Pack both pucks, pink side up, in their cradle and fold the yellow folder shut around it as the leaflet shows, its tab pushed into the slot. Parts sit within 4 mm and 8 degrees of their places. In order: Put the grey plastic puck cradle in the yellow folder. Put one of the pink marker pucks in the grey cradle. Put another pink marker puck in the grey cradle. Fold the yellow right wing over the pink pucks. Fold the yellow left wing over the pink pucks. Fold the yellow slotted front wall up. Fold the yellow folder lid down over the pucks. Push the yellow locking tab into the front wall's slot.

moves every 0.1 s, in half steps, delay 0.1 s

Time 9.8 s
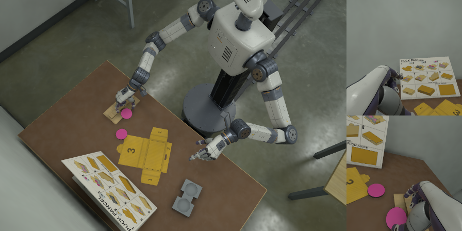C567 R451825392502595469406491467045t515506624i515589625m506543574r490540566l479539560e491809492 L537779322425567497539547579066t515509624i515400626m506456575r490460566l479461559e656799348

Rt500501500i500499500m500500501r500500501 L495536463476526482500t500499500i500499500
Rt500505500i500494500m500500499r500500499 L495534463476526482500i500502501
Rt500499500i500502500m500500501r500500501l501500500 L498534462475526484500t500496501i500508502m500500499
L498534462475526484500t500499500i500502500
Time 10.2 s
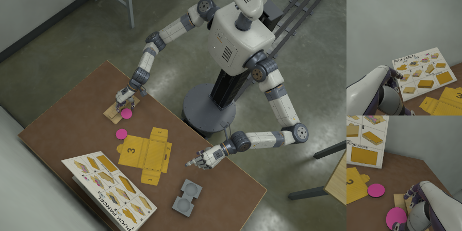C567 R451825392502595469406491467039t515510625i515584625m506543574r490540566l478539559e492809492 L536787314435576498560554559064t515507625i515399625m506456575r490460566l479461559e661786345

Rt500497500 L498534462475526484500t500495501i500503501
Ri500501500 L496534461476526482500t500500499i500498499
L497536464476526482500t500498501i500503501
L496534466476526482500t500501499i500500499
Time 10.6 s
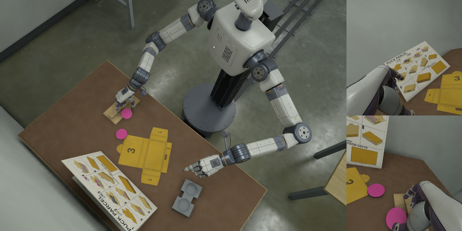C567 R451825392502595469406491467040t515509625i515585625m506543575r490540566l479539559e492809492 L536793307442581496573555540059t515503625i515403626m506456574r490460566l479461559e658781343

L496534466475526484500t500496501i500503501
L494534465475528484500t500499499i500500499m500500501
L496536466475528484500t499500500i500501500m500500501
L497536464474528481500t500495501i500507501m500500498r500499498l500499498
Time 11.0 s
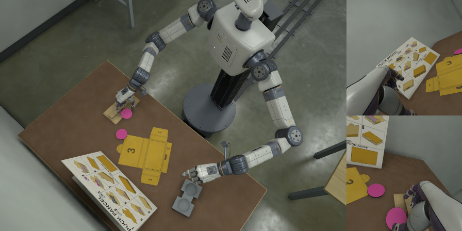C567 R451825392502595469406491467041t515508625i515585625m506543575r490540566l479539559e492809492 L535800300451587491585550517057t515502625i515404627m506456574r490460566l479461559e651787341

L497536464474526481500t500500499i500496498m500500499r500499500l500500501
L496534466473526483500t500499499i500493498m500500501r500500501l500500501
L496536466475526484500i500490497m500500501
L497536464476526482500i500493498m500500501
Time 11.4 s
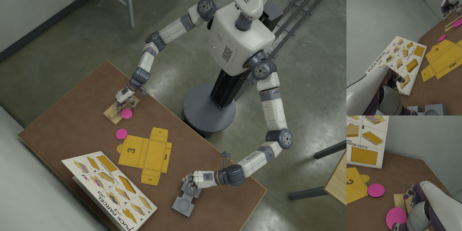C567 R451825392502595469406491467041t515508625i515585625m506543575r490540566l479539559e492809492 L535809292460590483592539489052t515500625i515409628m506456573r490460566l479461560e641791340

L497536464476526482500i500495498
L496536466474526481500t500499500i500493498
L496536466475526484500t500494501i500497500m500500499r500500499l500500499
L495534468475524484500t500498500i500495498m500500499
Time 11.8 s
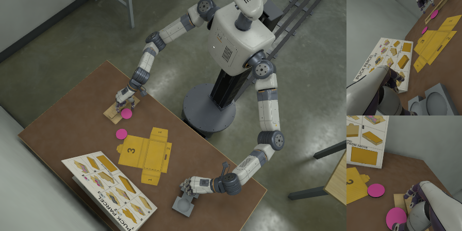C567 R451825392502595469406491467041t515508625i515585625m506543575r490540566l479539559e492809492 L534816284467591475591524467054t515500624i515407627m506456574r490460566l479461560e631792339

L497528473480520487500i500498499m500500501
L497520480483516489500i500501499m500500501l501500500
L501512489t500501500i500503500
L500504496497504496500i500503500r500500501
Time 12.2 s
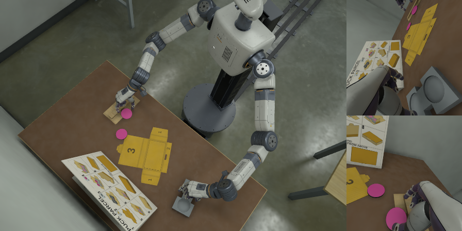C567 R451825392502595469406491467041t515508625i515585625m506543575r490540566l479539559e492809492 L534822279471590466587510451053t515498624i515404626m506456575r490460566l478461559e622791338

Lt500497500m500500499
L500498500500500500500t500491500i500507501m500500498r500500499l500500499
Lt500498500i500502500m500500499r500499500l500500501
Lt500503500i500500499m500500501
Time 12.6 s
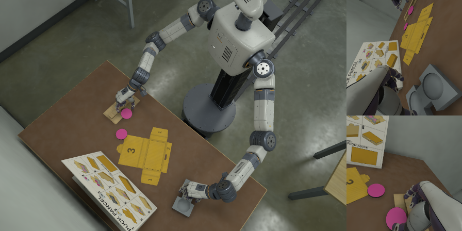C567 R451825392502595469406491467041t515508625i515585625m506543575r490540566l479539559e492809492 L534822278472590466586508450049t515495625i515408626m506456574r490460566l479461559e621790338

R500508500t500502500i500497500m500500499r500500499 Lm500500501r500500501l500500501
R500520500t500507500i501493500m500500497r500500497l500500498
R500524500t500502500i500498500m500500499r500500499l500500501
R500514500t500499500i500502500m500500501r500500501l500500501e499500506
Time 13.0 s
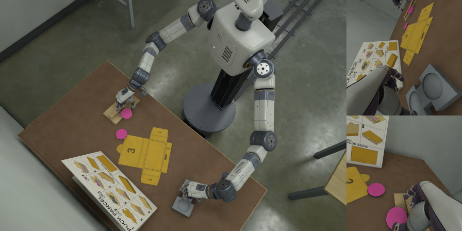C567 R451826392502595469406491467039t515509625i515584625m506543574r490540566l479539559e492809493 L534822278472590466586508450051t515498625i515408625m506456574r490460566l479461560e622790338

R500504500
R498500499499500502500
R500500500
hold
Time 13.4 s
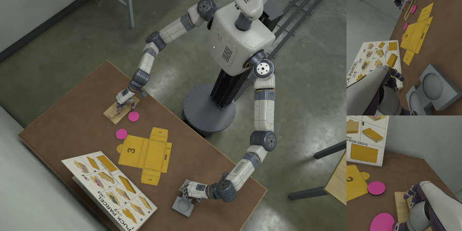C567 R451828392502595469406491467039t515510625i515584626m506543574r490540566l479539560e492809493 L534822278472590466586508450051t515498625i515408625m506456574r490460566l479461560e622790338

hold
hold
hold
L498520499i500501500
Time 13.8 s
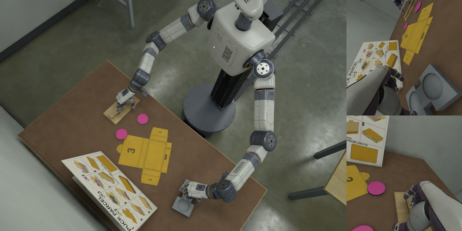C567 R451828392501595468406490467039t515510625i515584625m506544575r490540566l479539560e492810494 L534822278472590466586508450051t515498625i515408625m506456574r490460566l479461560e622790338

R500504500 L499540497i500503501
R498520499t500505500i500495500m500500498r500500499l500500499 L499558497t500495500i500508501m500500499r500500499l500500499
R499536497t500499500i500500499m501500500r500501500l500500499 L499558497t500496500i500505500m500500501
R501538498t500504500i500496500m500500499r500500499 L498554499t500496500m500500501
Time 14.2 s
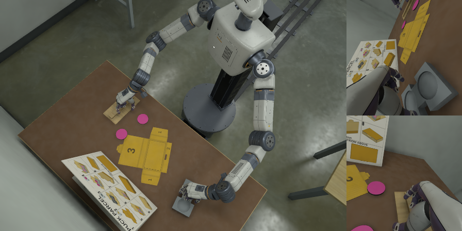C567 R451829392501595468406490467038t515510625i515584626m506544574r490540566l479539560e492810494 L534828278472590466586508450049t515497625i515411626m506456574r490460566l478461560e621793339

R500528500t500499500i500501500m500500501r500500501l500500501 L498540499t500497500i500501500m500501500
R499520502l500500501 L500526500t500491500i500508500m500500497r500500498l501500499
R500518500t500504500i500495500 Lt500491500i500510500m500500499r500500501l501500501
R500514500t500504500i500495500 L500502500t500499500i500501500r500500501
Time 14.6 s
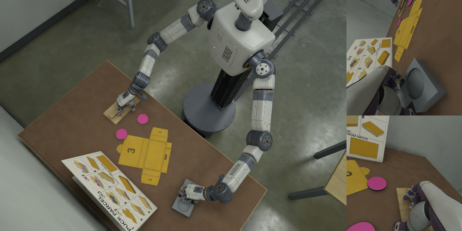C567 R451835392501595468406490467035t515512625i515582625m506543574r490540566l478539560e494812494 L533837277472590466586508450043t515493625i516414626m506457574r490460566l478461559e619796340

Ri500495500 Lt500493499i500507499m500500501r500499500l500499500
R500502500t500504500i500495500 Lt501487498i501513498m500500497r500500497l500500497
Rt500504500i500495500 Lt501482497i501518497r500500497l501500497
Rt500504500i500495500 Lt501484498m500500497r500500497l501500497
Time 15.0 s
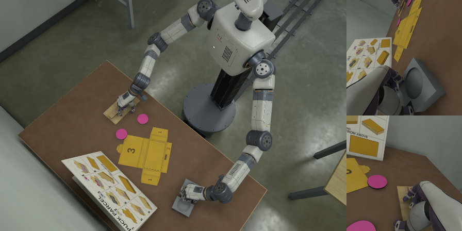C567 R451837392501595468406490467030t515515625i515577625m506544574r490540567l478539560e494813494 L533838278472590466586508450032t515486624i515422625m506457574r490459566l479461559e619796340

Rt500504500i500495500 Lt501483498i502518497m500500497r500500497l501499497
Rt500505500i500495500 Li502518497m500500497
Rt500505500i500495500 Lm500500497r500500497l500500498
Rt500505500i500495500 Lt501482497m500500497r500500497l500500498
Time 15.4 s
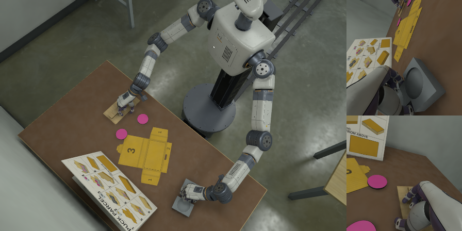C567 R451838392501595468406490467021t515521625i515570625m506543574r490540567l478539560e494813494 L533838278472590466586508450030t515485624i516423625m506457569r490460561l479460555e619796340

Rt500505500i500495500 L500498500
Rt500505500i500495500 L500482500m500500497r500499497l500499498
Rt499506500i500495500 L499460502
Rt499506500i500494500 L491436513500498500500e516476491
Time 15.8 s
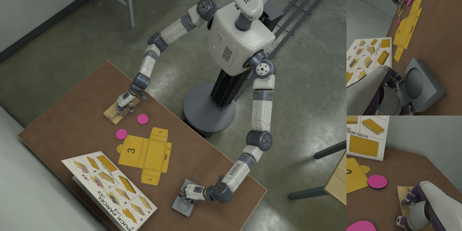C567 R451838392501595468406490467012t516526625i516565626m506543574r490540567l478539560e494813494 L533837278472590466586508450030t515485624i515423625m506456566r490460558l479460553e619796340

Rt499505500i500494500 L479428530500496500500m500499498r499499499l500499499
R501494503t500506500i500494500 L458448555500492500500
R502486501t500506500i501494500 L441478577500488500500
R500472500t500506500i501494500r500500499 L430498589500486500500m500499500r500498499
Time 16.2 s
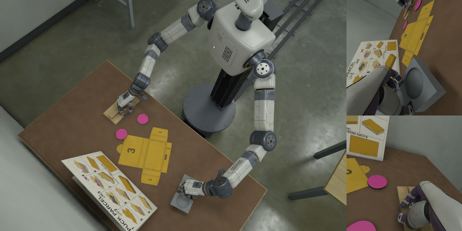C567 R451837392501595468406490467003t515533625i516558626m506544574r490540567l478539560e494813494 L530824283473589465588508452031t515485624i515423625m506456563r490458556l478459551e622792338

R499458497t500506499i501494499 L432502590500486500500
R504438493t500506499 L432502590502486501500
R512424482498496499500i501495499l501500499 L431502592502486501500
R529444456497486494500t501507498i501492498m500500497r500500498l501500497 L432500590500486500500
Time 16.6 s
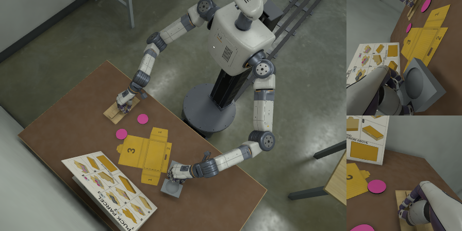C567 R451829391501595468406490467000t515539625i517552626m506544574r490540566l478539560e493810493 L516824301477590462592507461031t515485624i515423625m506455563r490457556l478458551e621796340

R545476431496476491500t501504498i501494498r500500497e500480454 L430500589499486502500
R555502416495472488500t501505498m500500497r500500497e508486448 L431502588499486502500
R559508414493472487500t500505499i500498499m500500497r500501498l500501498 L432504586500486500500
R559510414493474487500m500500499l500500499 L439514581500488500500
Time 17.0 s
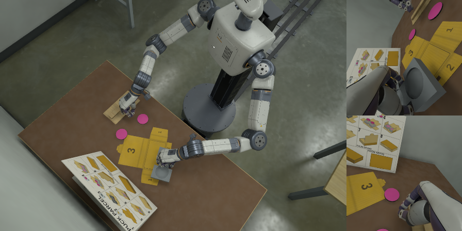C567 R460822379511594467411494455000t515538625i517549625m506544572r490540563l479539557e492806484 L502825319480589460595508471031t515485624i515423625m506455563r490457556l478458551e613800342

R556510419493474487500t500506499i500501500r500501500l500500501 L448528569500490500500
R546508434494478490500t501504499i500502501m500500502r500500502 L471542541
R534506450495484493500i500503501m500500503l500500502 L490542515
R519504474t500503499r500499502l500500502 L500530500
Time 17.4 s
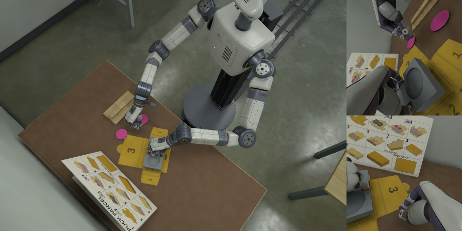C567 R470824365524591466419499441000t514538625i517549625m506544570r490541562l479539557e497804473 L493828332483589459597508477031t515485624i515423625m506455563r490457556l478458551e603805347

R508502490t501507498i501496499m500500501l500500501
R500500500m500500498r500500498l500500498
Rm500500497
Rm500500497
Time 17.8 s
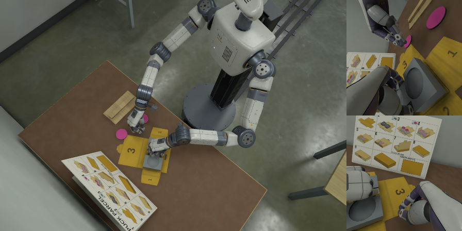C567 R474824360527590466422500438000t515540625i518551626m506544573r490540564l479539558e498804470 L492833332483589459597508477031t515485624i515423625m506455563r490457556l478458551e603806348

R499500502t500505499i500497499 L503504499500498500500
R500500504t500501499i500501500m500500501r500500501l501500501 L502514501
R500500512t500496499i499506500m500500504r500500502l500500502 L501520503500498500500
R501502514t500495499i498510501 L501520503
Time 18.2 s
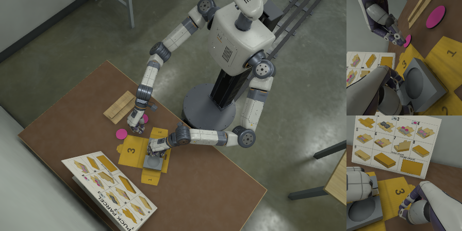C567 R473824360527590466422500438000t514540625i517551626m506544570r490540562l479539557e498804470 L492834332484589458597508478031t515485624i515423625m506455563r490457556l478458551e604806348

R499502518t500493500i498513501m500500503r500500502l500500502 L500514500t500491499i500509499
R499502518t500495500r500500502 L500506500t499500500i500501500
R499500522t500494500i499508498 Lt500502500i500498500
R500502525i499504499 Lt500504500i500496500
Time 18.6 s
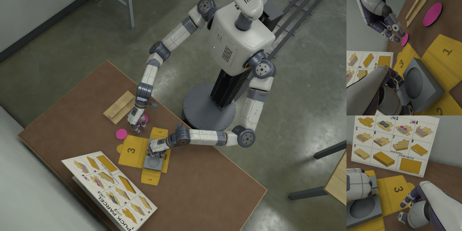C567 R474825363527590466422500438004t514533624i516561627m506543574r491540565l479539559e497806473 L492837333484589458597508478032t515486624i515423625m506455563r490457556l478458551e604808349

R498504529t500493500i499506499 Lt500510500i500490500m500501503r500501502l500501501
R500504530 Lt500510500i500489500m500501507r500504503l501503503
R499502531t501492500i500508500 L500490500502496501500t500507500i500492500m500502507r500501505l500502505e500492496
R499504534 L500470500505494503500t500502500i500497500m500501507r500501503l500501503
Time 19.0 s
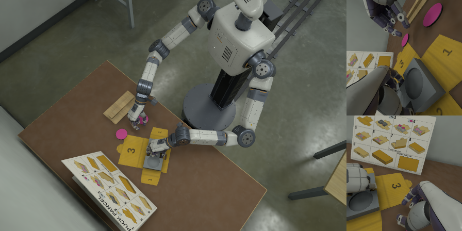C567 R473825369527590466422500438013t514527624i515567625m506544574r491540566l479539559e496808478 L492837333484589458597508478045t515494625i515414625m506456566r490458557l478460552e604808349

R499504534t501492500i500508500 L506450497508488507500i500499500m500500505r500499505l500500502
R501504535 L516438491513480509500r500501505l501500502
R500502532t500493500i500507500e491506534 L528448483517472511500t500502500i500498500
R500502530 L538468477520470513500m500500501r500500502
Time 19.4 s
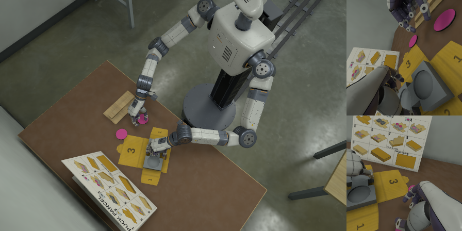C567 R473826375527590466422500438025t515519624i515575625m506544574r491540566l479539559e495811485 L494829332483591462598512487048t515496625i515410625m506456573r490459563l478461556e605805347

R499502527t500494500i500506500 L547490473522470514500t500503500i500497500r500500501l500500502
R501502523i500503500 L550498471522468514500r500500501
R500502521t500495500i500504500 L552500472520468513500t500503500i500497500l500500502
R500502516 L551500474520468513500
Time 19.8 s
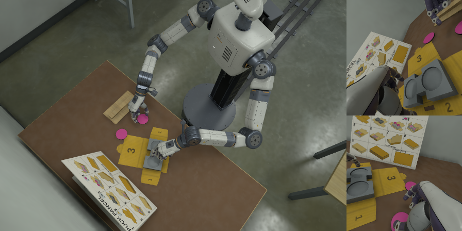C567 R473826380527590466422500438034t515513624i515581625m506544574r491540566l479539559e494812490 L501825328482594470597521507052t515499625i515408625m506456574r490460565l479461558e614807347

R498502515t500497500i500503500 L550502471520468513500t500504500i500497500
R500502512 L550502471522468514500
R501502507 L551500474520470513500t500503500i500497500
L552500472520470513500
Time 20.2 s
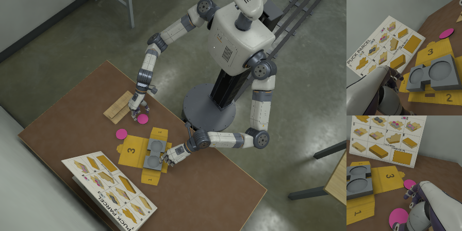C567 R473827384527590466422500438039t515509624i515584625m506544574r491540566l479539559e494812493 L511825323478595480591528532057t515502625i515404625m506456574r490460566l479461559e623810348

R499500502 L552500472520468513500t500503500i500497500
L551502474522468514500
L551500474522468514500t500503500i500497500
L552500472520468513500
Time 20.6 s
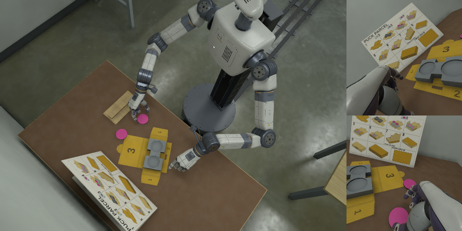C567 R473827385527590466422500438040t515509624i515585625m506544574r491540566l479539559e494813494 L521825318472595488578530555062t514506625i515401625m506456574r490460566l479461559e633812350

L552500472520470513500t500503499i500497499
L552502472520468513500
L548502476518472512500i500498499
L541502479515476510500t501501500
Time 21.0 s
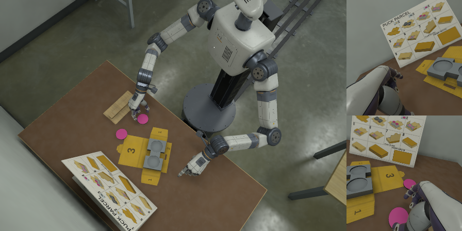C567 R473827385527590466422500438040t515509624i515585625m506544574r491540566l479539559e494813494 L532825312463593496559527576067t514509624i515398625m506456574r490460566l479461559e641813353

L528500486512484507500t501501500
L513500493505492503500
hold
hold
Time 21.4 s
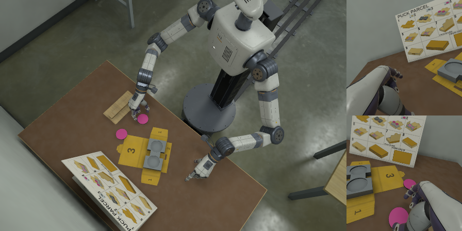C567 R473827385527590466422500438040t515509624i515585625m506544574r491540566l479539559e494813494 L538825309459591499548523585069t515511624i515397624m506456574r490460566l479461559e645814355

hold
R500514500i500499500
R500528500t500502500
R500542500t500507500i500495500m500500499r500500499l500500499
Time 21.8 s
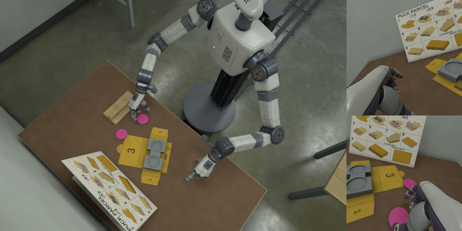C567 R473827384527590466422500438040t515509624i515585625m506544574r491540566l479539559e494813494 L538825309459591498548523585069t515511624i515397624m506456574r490460566l479461559e645814355

R501544498t500501500i500499500m501500500r499500500l501500500
R500538500m500500501
R500528500t500498500i500501500m500500501r500500501l500500501
R500520500
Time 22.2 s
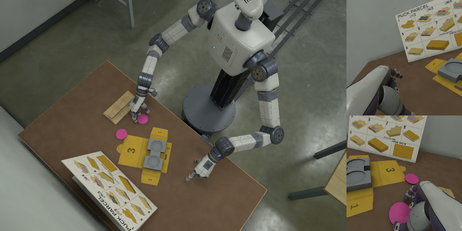C567 R473836384527590466422500438037t515511624i515583625m506543575r490540566l479539559e496816495 L538825309459591498548523585069t515511624i515397624m506456574r490460566l479461559e645814355

R500518500t500505500i500495500
R500512500t500506500
R500506500i500495500
Rt499504500i499500500
